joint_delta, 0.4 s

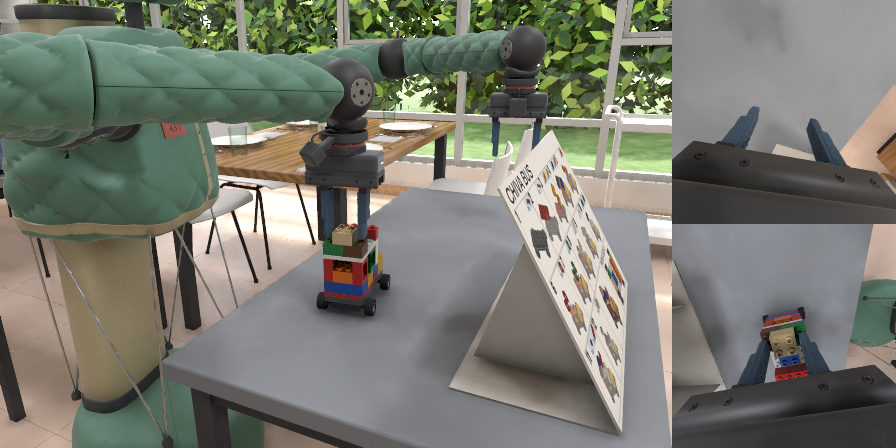R joints 113 65 -111 120 -82 85 -35, 651 -345 882, 0 0 -100, -100 2 0, 42. L joints 98 30 -92 82 -84 93 -39, 897 102 927, 0 0 -100, 100 -4 0, 67. Torso joints 494. Base. Camera 874 -1083 1154, -29 90 -32, 95 30 -2

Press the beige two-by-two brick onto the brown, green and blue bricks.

R510501511499513515499500 B500500500
